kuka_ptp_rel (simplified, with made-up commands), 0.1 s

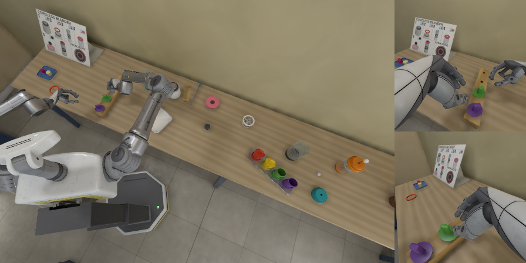R joints 83 49 -102 87 -119 10 -88, 679 -40 145, -5 64 -77, 100 8 0, 19, tips 16 32 134, 25 68 135, 7 68 135, -11 44 72. L joints 53 69 -56 116 -128 41 -89, 595 137 224, 9 -63 -77, -99 -13 0, 20, tips 16 -33 134, 25 -69 135, 7 -69 135, -11 -43 71. Torso joints 834. Base. Camera -154 -489 1365, 35 -7 -93, -14 -99 2

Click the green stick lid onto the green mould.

R: PTP_REL {A1 -2.47, A2 -1.25, A3 2.86, A4 -0.69, A5 -2.24, A6 1.72, A7 0.32}
R: GRIP(19.6)
L: PTP_REL {A1 0.03, A2 -0.01, A3 -0.03, A4 -0.08, A5 0.08, A6 -0.03, A7 -0.07}
